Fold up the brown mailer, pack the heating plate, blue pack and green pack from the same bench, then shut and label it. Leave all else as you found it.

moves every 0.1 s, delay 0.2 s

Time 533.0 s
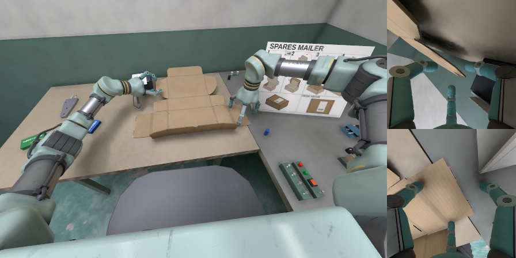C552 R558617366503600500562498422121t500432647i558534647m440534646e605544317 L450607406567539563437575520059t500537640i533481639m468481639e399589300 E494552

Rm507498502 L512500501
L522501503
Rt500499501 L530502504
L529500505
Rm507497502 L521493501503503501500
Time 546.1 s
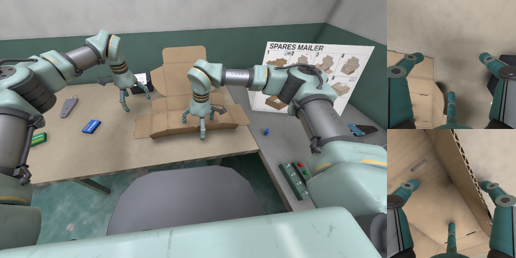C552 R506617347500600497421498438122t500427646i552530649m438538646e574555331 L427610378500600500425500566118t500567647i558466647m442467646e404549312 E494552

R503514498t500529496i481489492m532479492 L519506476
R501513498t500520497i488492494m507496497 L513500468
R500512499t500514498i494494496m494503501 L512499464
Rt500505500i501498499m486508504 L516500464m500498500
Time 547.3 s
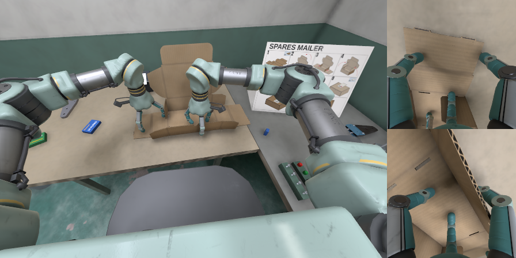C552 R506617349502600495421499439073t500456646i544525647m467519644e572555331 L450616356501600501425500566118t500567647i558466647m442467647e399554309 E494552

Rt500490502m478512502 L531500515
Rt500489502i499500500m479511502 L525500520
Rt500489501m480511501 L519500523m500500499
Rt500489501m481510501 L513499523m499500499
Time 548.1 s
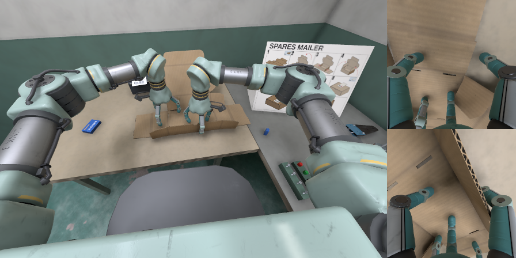C552 R506617349500600496421498438081t500453647i543525647m457525647e572555331 L465616366500600500425500566118t500567647i558466647m444465647e415554317 E494552

Ri499500500m483507500
R501513500t500500501i495497500m499499501
Rt500505500i492495500m507495500
Rt500506500m508495500
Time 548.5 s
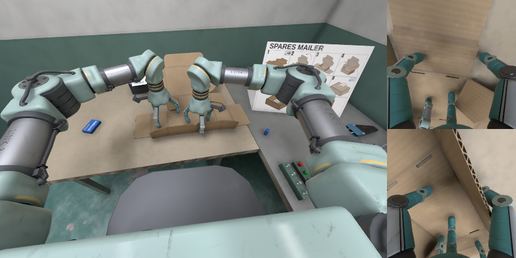C552 R506617350500600496421497438084t500449647i541524646m455526646e573556331 L464616362501600501425500566119t500567647i558466647m441466646e411554315 E494552

Rt500508499i492495499m511493499 Lm500501500
Rt500509500i490494499m511492500 L500499500500500501500
Rt500506500i492496499m509493500 L496499496
Rt500504500i494497499m506494500 L488499487m501501501
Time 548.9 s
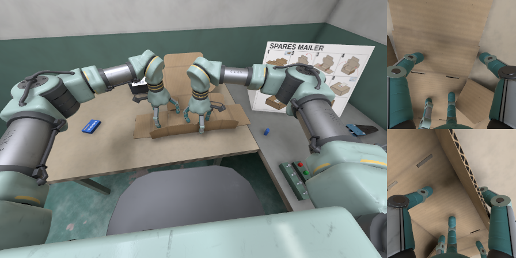C552 R506617350500600496421498438081t500452646i540523646m457527646e573556331 L464616361501600500425500566119t500567647i558466647m441466646e411554315 E494552

Rt500503500i496498500m505495501 L478500481
Rt500502500i497498500m504496501 L471500481
Ri497499500m503496501 L463500483
Rt500501501i498499500 L454500482m500499500
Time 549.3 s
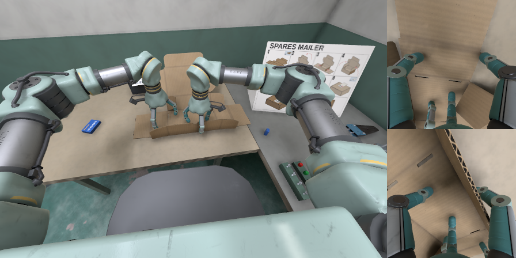C552 R506617350500600496421498438081t500452646i540523646m457526645e572556331 L459616357500600501425499566118t500567647i558466647m442467647e404553311 E494552

Rm502497501 L450500475
L454499464
Ri498499500 L463499454
L473499446
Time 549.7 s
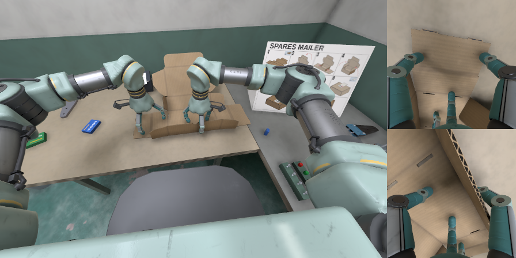C552 R506617350500600496421498438081t500451646i541523646m457526645e573555331 L443616350500600501425499566118t500567647i558466647m442466647e389553302 E494552

Rt500501500m501498501 L484500442
L496500439
L511500446
L525499461
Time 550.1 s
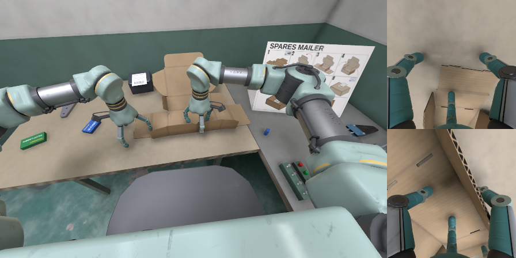C552 R506617350500600496421498438081t500451646i541523646m457526645e573556331 L434616329500600501425499566118t500567647i558466647m442466647e376554290 E494552

L531499482
Rt500501501 L525499504
Ri499500500 L514500522
L505499536
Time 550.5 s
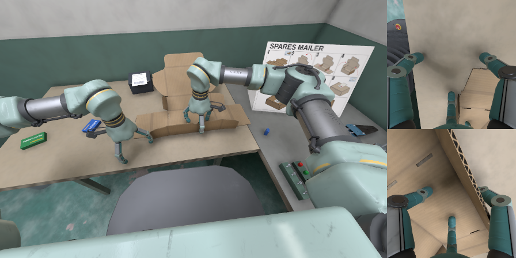C552 R506617350500600496421498438081t500451646i541523646m457526645e573556331 L443616319500600501425499566118t500567647i558466647m442466647e378555292 E494552

L503499541
L507499539
L516499535
Ri500501501 L526499532m499502499
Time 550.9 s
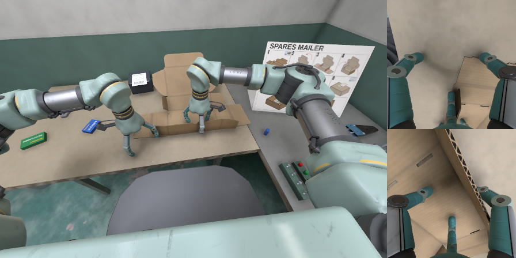C552 R506617350500600496421498438081t500451646i541523646m457526645e573556331 L444616332500600500425500566118t500567647i558466647m443465647e384555298 E494552

L534499527
L537499519
L537499509m497500500
Rt500502501i497498500m502497502 L535499500m497499500
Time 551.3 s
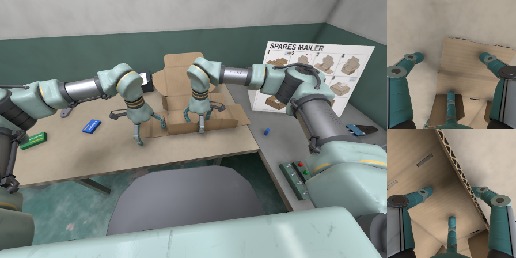C552 R506617350500600496421498438082t500451646i541524647m457526645e573555331 L453616341500600500425500566117t500567647i558466647m444467647e394555306 E494552

L532500492
L528500487
L522500484
L516499485m499498499
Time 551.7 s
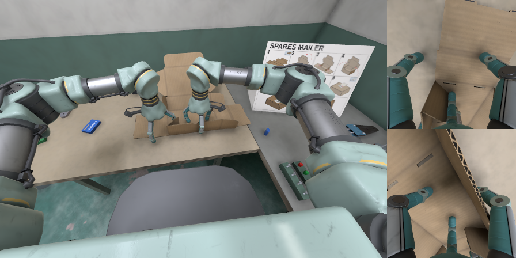C552 R506617350500600496421498438081t500452646i541524647m457527645e573555331 L464616341500600500425499566118t500567647i558466647m441468647e402555311 E494552

L508499492
L498500503
L487500513m500498500
L476500517
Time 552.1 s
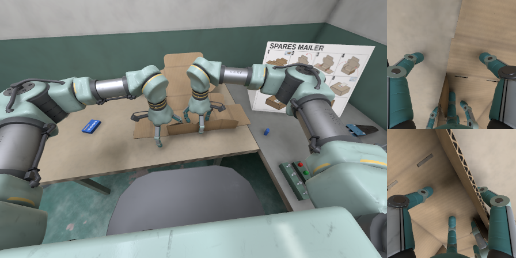C552 R506617350500600496421498438081t500452646i540524647m457526645e573556331 L469616337500600501425499566119t500567647i558466647m441467646e404556312 E494552

L469499515
L465499510
L465499505t500492500i494504500m508504501
L467500501t500488500i490506500m511507501
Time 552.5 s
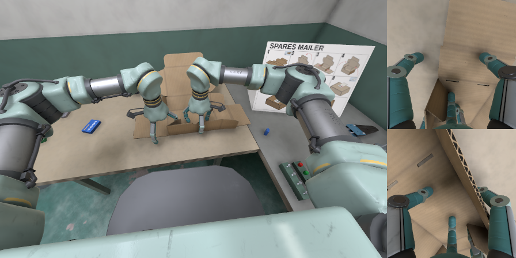C552 R506617350500600496421498438081t500452646i540524647m457527645e573555331 L460616342500600500425500566119t500567647i558466647m441465646e398555309 E494552

L469499499i490506500m511507500
L471499498t500494500i490506500m510506500
L474497499500497500500t500497500i490506500m510506500
L478496500499492499500t500496500i490506498m510506498
